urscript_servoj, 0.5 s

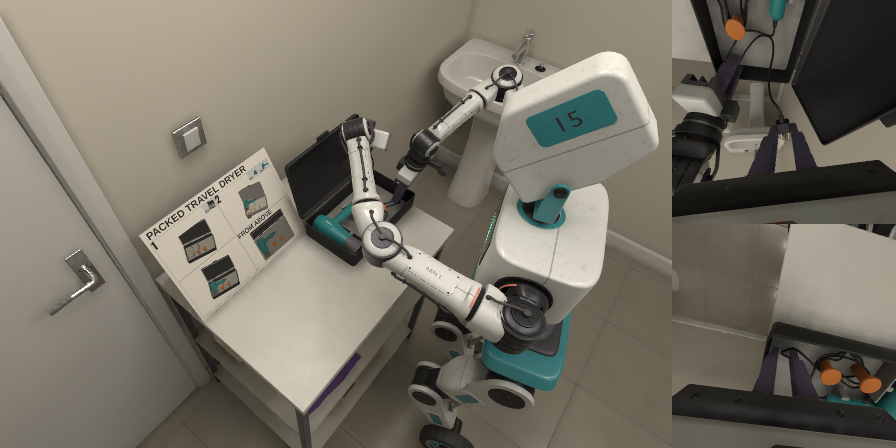R joints 113 52 -122 121 84 -68 76, 435 -235 43, 19 -2 -98, 15 99 1, 20. L joints 94 -5 -74 53 106 -63 -30, 541 -233 244, 6 -73 -68, 100 8 0, 23. Torso joints 314. Base. Camera 220 748 1106, 26 -57 -78, -90 -43 2
servoj([1.9747, 0.9126, -2.1268, 2.1090, 1.4696, -1.1933, 1.3288]) # right
rq_move(215) # right
servoj([1.6352, -0.0952, -1.2848, 0.9260, 1.8438, -1.0966, -0.5213]) # left
rq_move(210) # left
set_torso([0.314])
set_base([0.000, 0.000, 0.0000])

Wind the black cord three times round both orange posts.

servoj([2.1900, 1.0663, -2.0651, 2.2865, 1.5418, -1.3355, 1.2697]) # right
servoj([1.5223, -0.0860, -1.3376, 0.9931, 1.7703, -1.0111, -0.5095]) # left
rq_move(255) # left
set_base([0.000, 0.000, -0.0001])
